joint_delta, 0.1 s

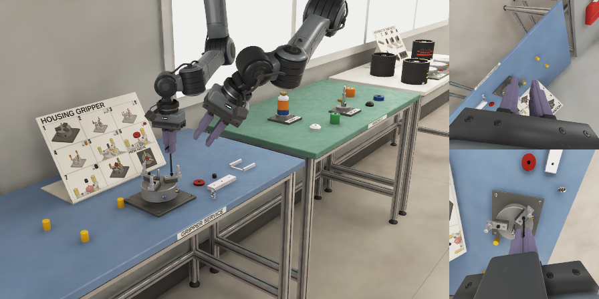R joints -5 -6 -3 93 71 -83 111, 351 -263 177, 0 0 -100, -1 100 0, 4. L joints 53 -10 12 26 -52 -66 -109, 651 -19 346, 5 -57 -82, 32 -77 55, 22. Torso joints 781. Base. Camera 1638 402 727, -87 -33 -36, -35 94 -1

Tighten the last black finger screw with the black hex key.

R486520485511437483433499 L500500499498502502498500 T501 B500500500
